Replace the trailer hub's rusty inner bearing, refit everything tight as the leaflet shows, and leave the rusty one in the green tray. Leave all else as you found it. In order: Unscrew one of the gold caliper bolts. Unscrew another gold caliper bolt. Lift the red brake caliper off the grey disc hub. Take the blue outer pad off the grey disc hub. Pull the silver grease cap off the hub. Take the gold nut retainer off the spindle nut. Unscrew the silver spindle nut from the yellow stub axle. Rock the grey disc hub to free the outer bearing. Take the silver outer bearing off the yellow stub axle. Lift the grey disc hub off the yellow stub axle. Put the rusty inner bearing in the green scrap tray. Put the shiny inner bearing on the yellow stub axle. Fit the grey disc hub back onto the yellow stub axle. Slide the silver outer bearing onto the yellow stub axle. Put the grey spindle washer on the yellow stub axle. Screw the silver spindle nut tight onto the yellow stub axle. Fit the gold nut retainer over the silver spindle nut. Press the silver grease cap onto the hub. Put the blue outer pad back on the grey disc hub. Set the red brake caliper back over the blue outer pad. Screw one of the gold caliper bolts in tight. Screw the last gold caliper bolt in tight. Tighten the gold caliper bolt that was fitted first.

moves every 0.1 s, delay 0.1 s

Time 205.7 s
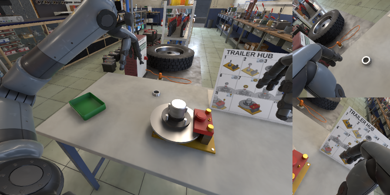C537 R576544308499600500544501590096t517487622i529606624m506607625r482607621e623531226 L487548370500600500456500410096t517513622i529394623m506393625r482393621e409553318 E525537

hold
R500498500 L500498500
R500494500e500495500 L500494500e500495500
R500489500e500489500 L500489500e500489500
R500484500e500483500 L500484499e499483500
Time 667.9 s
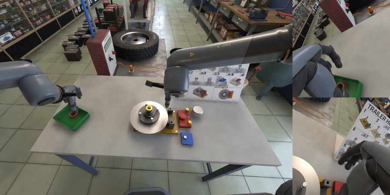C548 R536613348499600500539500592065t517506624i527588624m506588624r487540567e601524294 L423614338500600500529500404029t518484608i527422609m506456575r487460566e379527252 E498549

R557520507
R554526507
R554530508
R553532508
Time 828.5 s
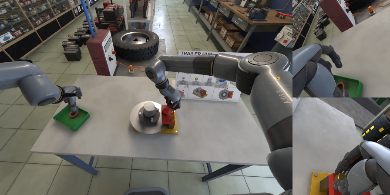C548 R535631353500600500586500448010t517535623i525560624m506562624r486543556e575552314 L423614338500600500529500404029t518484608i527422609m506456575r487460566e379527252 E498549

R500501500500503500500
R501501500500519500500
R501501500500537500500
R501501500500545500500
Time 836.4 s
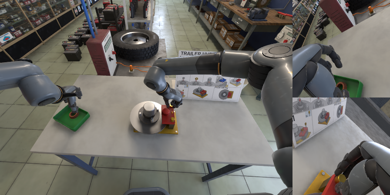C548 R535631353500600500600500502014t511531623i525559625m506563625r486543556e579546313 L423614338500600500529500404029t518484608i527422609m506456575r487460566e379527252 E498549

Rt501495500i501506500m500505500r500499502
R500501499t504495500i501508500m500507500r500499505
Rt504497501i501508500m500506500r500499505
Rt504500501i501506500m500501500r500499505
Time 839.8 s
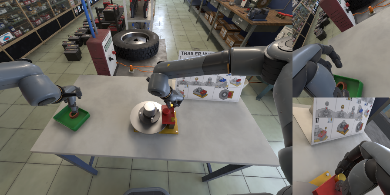C548 R535631353500600501592499539011t513534623i525560624m506564626r486542556e582540311 L423614338500600500529500404029t518484608i527422609m506456575r487460566e380527252 E498549

R501500500499514500500t513546471i498478489m500470482
R501500500500524500500
R501500500500518501500i498479490
hold
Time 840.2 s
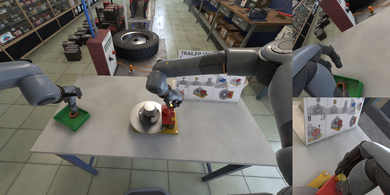C548 R535631353501600501598499518010t510535622i525558623m506564626r486543556e580543312 L423614338500600500529500404029t518484608i527422609m506456575r487460566e380527252 E498549

Rt517546471i498481491
hold
Rt514537481i499486494m500476487
Rt505514496i500495498m500491497
Rt500499500i500501500m500501500
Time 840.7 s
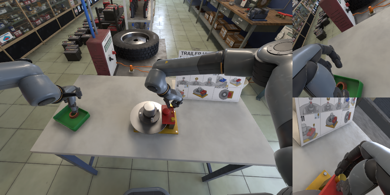C548 R535631353501600501599499516011t510534622i525558623m506564626r486543556e580543312 L423614338500600500529500404029t518484608i527422609m506456575r487460566e380527252 E498549

Rt500499500i500501500
Rt500499500i500501500m500503500
Rt500499500i500502500m500503500
Rt501494500i501505500m500505500r500499502
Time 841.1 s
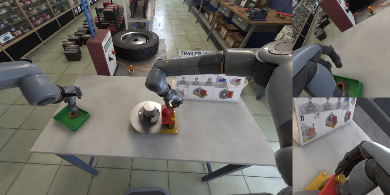C548 R535631353500600500599500516016t510531623i525561624m506567626r486543556e580543312 L423614338500600500529500404029t518484608i527422609m506456575r487460566e379527252 E498549

Rt504494500i501508500m500501499r500499505
Rt507495501i501507501r500498506
Rt507498501i500503501m500498499r500498506
Ri500499501r500499505
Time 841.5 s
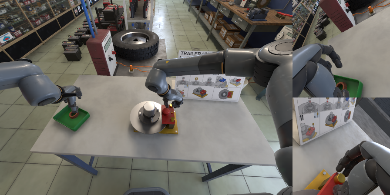C548 R535631353500600500599500516026t516525623i525569624m506568625r487540563e580543312 L423614338500600500529500404029t518484608i527422609m506456575r487460566e379527252 E498549

Rt503501500
Rr500500502
hold
Rt501501500
R500499500t500502500
R500489500
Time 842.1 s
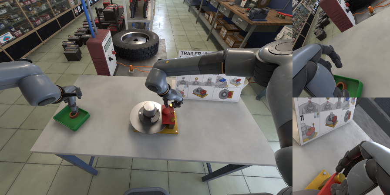C548 R535631353500600500599500516024t519526624i525567625m506567625r487540566e580543312 L423614338500600500529500404029t518484608i527422609m506456575r487460566e379527252 E498549

R500480499t499501500
R500481489500493500500t498500500
R500487478500486500500
R500493471500481500500
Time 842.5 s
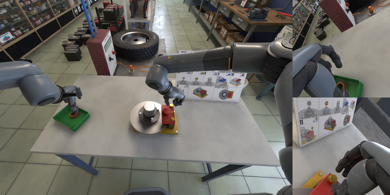C548 R535624348499600500597501526023t517527623i525567625m506567625r487540566e584538310 L423614338500600500529500404029t518484608i527422609m506456575r487460566e380527252 E498549

R499497468500479500500
R499500467500478500500
R499502469500479500500
R499508479500487500500
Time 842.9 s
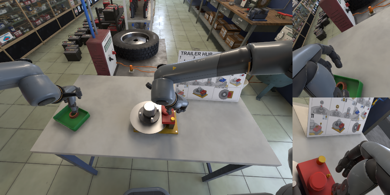C548 R535623335500600501583500556023t517527623i525567625m506567625r487540566e590533306 L423614338500600500529500404029t518484608i527422609m506456575r487460566e379527252 E498549

R500515490499494500500
R500518498
R500516500
R500510500
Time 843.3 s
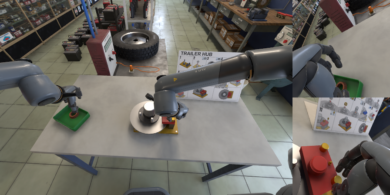C548 R535630332500600500580500560023t517527623i525567625m506567625r487540566e590537307 L423614338500600500529500404029t518484608i527422609m506456575r487460566e379527252 E498549

hold
hold
hold
Rt500502500i500497500m500497500
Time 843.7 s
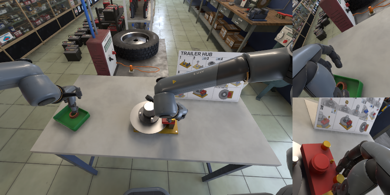C548 R535631332500600500580500560023t517527623i525566625m506567625r487540566e590537307 L423614338500600500529500404029t518484608i527422609m506456575r487460566e379527252 E498549

Rt500505500i499494500m500494500
hold
Rt500499500i499493500m500494500
Ri499494500m500494500
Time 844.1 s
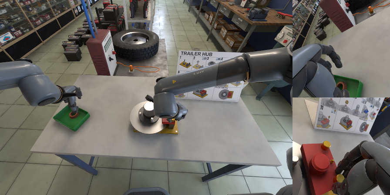C548 R535631332500600500580500560015t517529624i525561625m506561625r487540566e590537307 L423614338500600500529500404029t518484608i527422609m506456575r487460566e380527252 E498549

Ri500498500m500494500
Rt501506499i500496499m500498499
Rt501514497i499494497m500496497r500500498
Rt502521494i499490496m500493495r500500497
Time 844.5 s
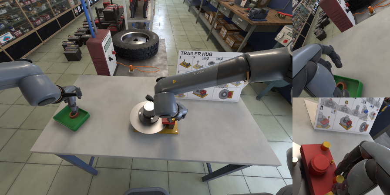C548 R535631332500600500580500560013t517529624i525559625m506558625r487540566e589537307 L423614338500600500529500404029t518484608i527422609m506456575r487460566e379527252 E498549

Rt502521493i499490496m500492495r500500497
Ri499489496m500491496r500500497
Rr500500497
Rr500500497
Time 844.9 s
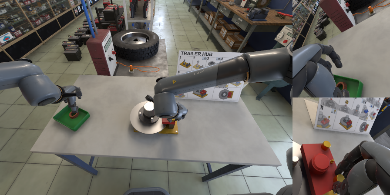C548 R535631332500600500580500560011t517531623i525559625m506558624r487540562e589537307 L423614338500600500529500404029t518484608i527422609m506456575r487460566e379527252 E498549

Rt501513496i499491497m500494497r500500497
hold
Rt502517495i499490497m500492497r500501498
Rt503529489i499484494m500487494
Rt505538482i498479491m500482490r500501499
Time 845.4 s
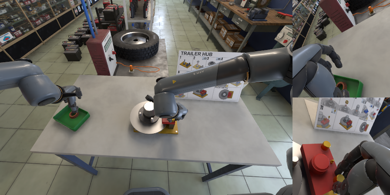C548 R535631332500600500580500560010t517531623i524558625m506558624r487541558e590537307 L423614338500600500529500404029t518484608i527422609m506456575r487460566e380527252 E498549

Rr500501499
Rt505538482m500482490r500501499
Rt506542478i498477489m500480488r500501499
Rt507546473i498474487m500477486
R500500500500502500500t507547471i498473486m500476485
R500501500500513500500
R500501500500523500500t508547472
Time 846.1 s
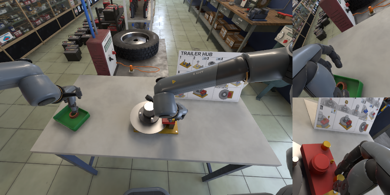C548 R535631332500600500582500557009t516532623i524558625m506558625r486543557e588538308 L423614338500600500529500404029t518484608i527422609m506456575r487460566e380527252 E498549

R501500500499518500500
hold
hold
R501500499
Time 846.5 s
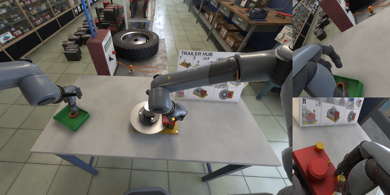C548 R535631332500600500592500539009t512532623i524556624m506559625r486543557e587540309 L423614338500600500529500404029t518484608i527422609m506456575r487460566e380527252 E498549

R501500499500502500500
R501500499500514500500t513547471i498475487
R501500500500524500500
R501500499500518500500
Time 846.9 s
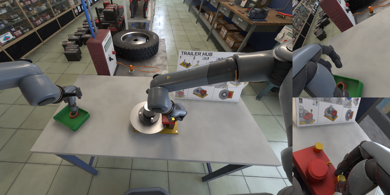C548 R535631332501600500597499526008t511532622i524556624m506559625r486543557e585542310 L423614338500600500529500404029t518484608i527422609m506456575r487460566e380527252 E498549

hold
Rt518547472i498478488m500474484
hold
Rt515538482i499483492m500479489
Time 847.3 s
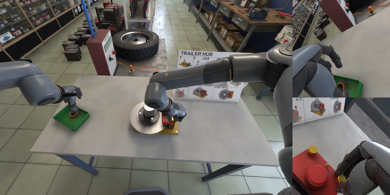C548 R535631332501600501599499516008t509532622i524555624m506559625r486543557e585543310 L423614338500600500529500404029t518484608i527422609m506456575r487460566e380527252 E498549

Rt505514496i499494498m500492497
Rt499500500i500501500m500501500
Rt500499500i500501500m500501500
Rt500499500i500502500m500502500
Rt500499499i500501499m500502499
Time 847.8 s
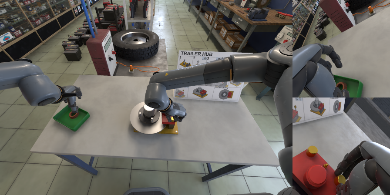C548 R535631332501600501599499515014t509529623i524558625m506561625r486543557e585543310 L423614338500600500529500404029t518484608i527422609m506456575r487460566e379527252 E498549

Rt501496500i501506500m500506500r500499501
Rt505491500i501513500m500510500r500499505
Rt506493501i501516500r500499505
Rt505496501i501513500r500499506
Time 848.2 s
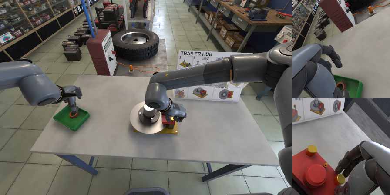C548 R535631332500600500599499515031t513522623i526570624m506570625r487541561e585543310 L423614338500600500529500404029t518484608i527422609m506456575r487460566e380527252 E498549

Rt503499501i500503500r500499505
Ri500498500r500499504
Rt502501500i500497500
Ri500498500r500500501
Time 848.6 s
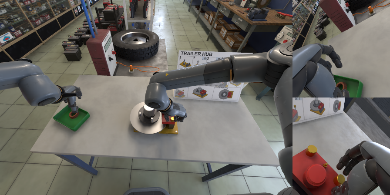C548 R535631332500600500599500515034t516521624i526573624m506572625r487540566e585543310 L423614338500600500529500404029t518484608i527422609m506456575r487460566e379527252 E498549

hold
hold
R500486500t500494500i501506500m500506500
R500471500t500491500i501509500m500509500
R504464500500503500500m500508500
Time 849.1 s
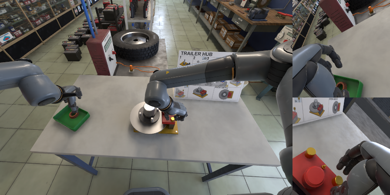C548 R535625332500600501599500515043t517517624i526577624m506577625r487540566e586540309 L423614338500600500529500404029t518484608i527422609m506456575r487460566e379527252 E498549

R509465498500508500500
R521471495499517500500e515479487
R532477493499526500500e519478483
R539482491500532500500e526487479
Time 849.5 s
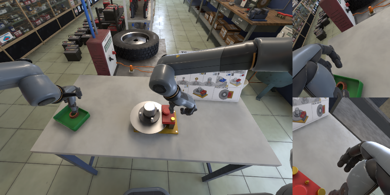C548 R543612330500600500600500491051t517513624i527581624m506581625r487540566e593531303 L423614338500600500529500404029t518484608i527422609m506456575r487460566e380527252 E498549

R542485490500534500500e530495476
R543486490499535499500
R543486490499535499500
R543487490499535500500
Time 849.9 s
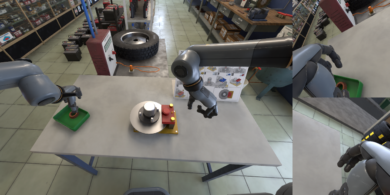C548 R562605326500600501581501442051t517513624i527581624m506581625r487540566e606530292 L423614338500600500529500404029t518484608i527422609m506456575r487460566e379527252 E498549

R540488491499532500500
R524493494499519499500
R508498498499507499500
hold
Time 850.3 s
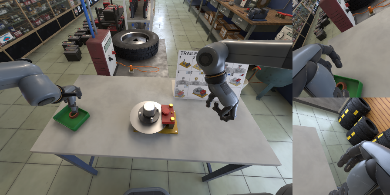C548 R573602323500600500560500420051t517513624i527581624m506581625r487540566e613530284 L423614338500600500529500404029t518484608i527422609m506456575r487460566e379527252 E498549

hold
hold
hold
hold
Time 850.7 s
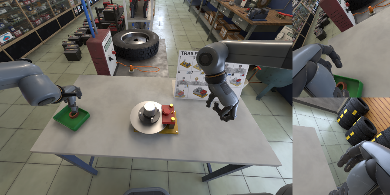C548 R573602323500600500560500420051t517513624i527581624m506581625r487540566e613530284 L423614338500600500529500404029t518484608i527422609m506456575r487460566e380527252 E498549

hold
R499499500
hold
hold
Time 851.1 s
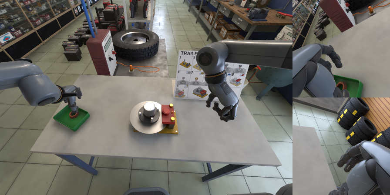C548 R573601323500600500560500420051t517513624i527581624m506581625r487540566e613530284 L423614338500600500529500404029t518484608i527422609m506456575r487460566e380527252 E498549

hold
hold
hold
hold
hold
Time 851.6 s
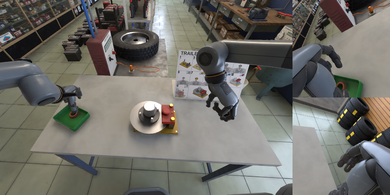C548 R572601323500600500560500420051t517513624i527581624m506581625r487540566e613530284 L423614338500600500529500404029t518484608i527422609m506456575r487460566e379527252 E498549

hold
hold
hold
hold
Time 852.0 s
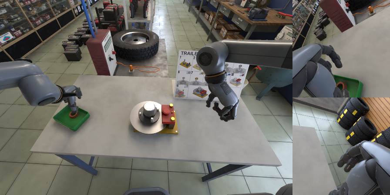C548 R573601323500600500560500420051t517513624i527581624m506581625r487540566e613530284 L423614338500600500529500404029t518484608i527422609m506456575r487460566e379527252 E498549

done
